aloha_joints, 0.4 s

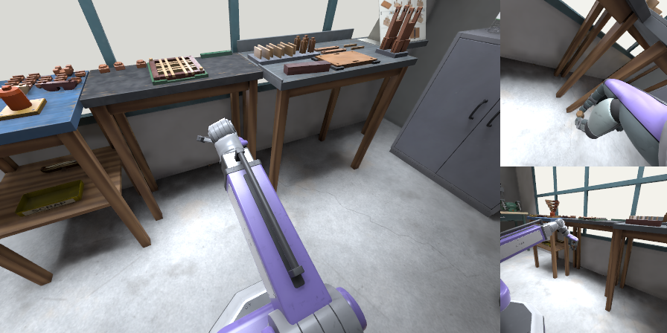R joints 0 106 31 -23 -77 39, 637 -58 600, 0 0 -100, 77 -64 0, 0, tips 13 37 122, 16 62 122, 7 32 70, -8 28 64, -17 31 57. Torso joints 162. Base. Camera 32 137 1148, 67 -30 -68, -41 -91 0
[-0.002, 1.846, 0.031, -0.407, -1.343, 0.689, 0.00, 0.013, 0.037, 0.122, 0.016, 0.062, 0.122, 0.007, 0.032, 0.070, -0.008, 0.028, 0.064, -0.017, 0.031, 0.057, 0.162, 0.000, 0.000, 0.000]

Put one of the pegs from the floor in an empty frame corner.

[-0.002, 1.847, 0.030, -0.407, -1.343, 0.689, 0.00, 0.015, 0.046, 0.119, 0.017, 0.054, 0.120, 0.007, 0.032, 0.070, -0.009, 0.029, 0.063, -0.017, 0.030, 0.058, 0.202, 0.000, 0.000, 0.000]
